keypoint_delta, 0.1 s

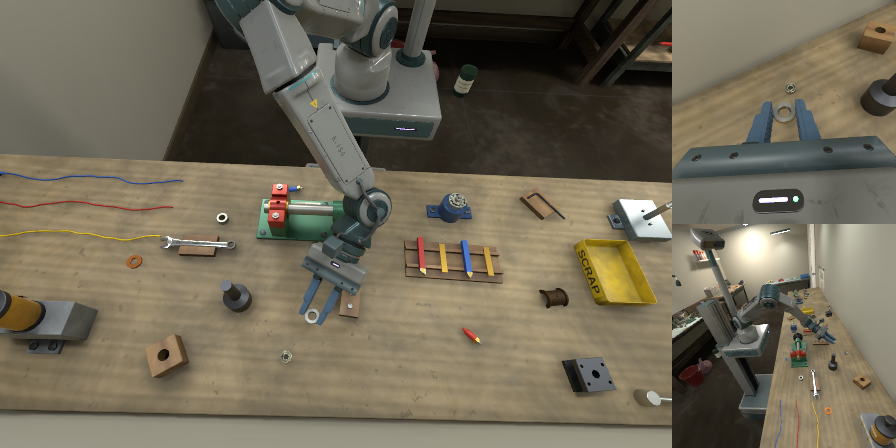R -20 581 126, -42 54 -73, -87 -1 49, 27. Camera 658, 3 88 48, 100 -4 0

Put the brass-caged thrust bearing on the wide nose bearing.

R541491538482500511528500483
